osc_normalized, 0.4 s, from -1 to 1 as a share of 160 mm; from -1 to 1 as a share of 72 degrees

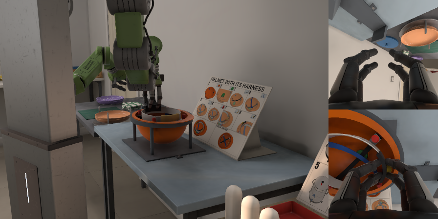R 462 75 979, -1 1 -100, 42 91 0, 4, tips 18 -10 145, 18 10 146, -18 10 146, -18 -10 146. L 549 318 1034, 74 19 -64, -37 91 -16, 25, tips 18 20 147, 18 -21 147, -18 -21 147, -18 21 146. Base. Camera -635 -941 1293, 74 64 -22, 65 -76 -2

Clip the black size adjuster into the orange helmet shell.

[-0.006, -0.002, -0.060, 0.000, 0.000, 0.000, 1.00, 0.000, 0.000, 0.000, 0.000, 0.000, 0.000, 0.000, 0.000, 0.000, 0.000, 0.000, 0.000, 0.000, 0.000, 0.000, 0.000, 0.000, 0.000, 0.61, 0.000, 0.000, 0.000, 0.000, 0.000, 0.000, 0.000, 0.000, 0.000, 0.000, 0.000, 0.000, 0.000, 0.000, 0.000]
